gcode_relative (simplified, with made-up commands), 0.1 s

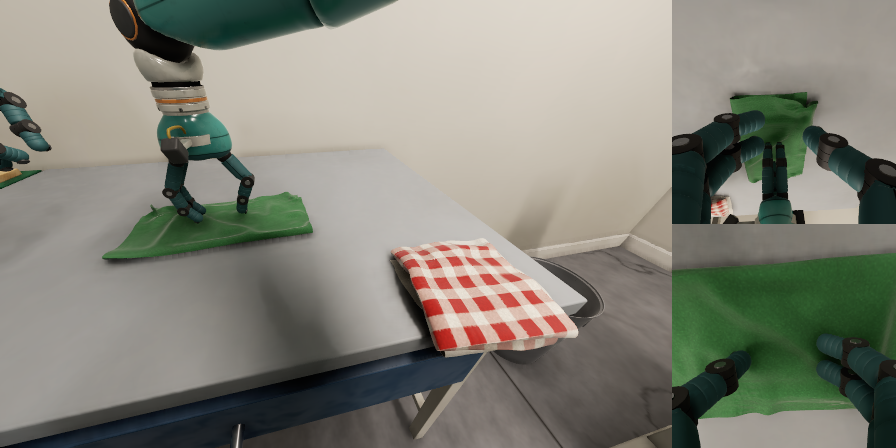R 551 112 791, 0 0 -100, -4 100 0, 51, tips 0 -35 145, 12 33 147, -12 34 147. L 546 315 905, 10 -34 -94, 99 4 10, 30, tips 0 24 146, 12 -23 147, -12 -23 147. Base. Head -11 34. Camera 189 -17 983, 81 -16 -57, -20 -98 0

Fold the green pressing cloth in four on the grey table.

T1 G91 G1 X-0.1 Y-0.1 Z-4.7 A0.0 B0.0 C0.0 S52.2
T2 G91 G1 X0.0 Y0.0 Z0.0 A0.0 B0.0 C0.0 S29.8
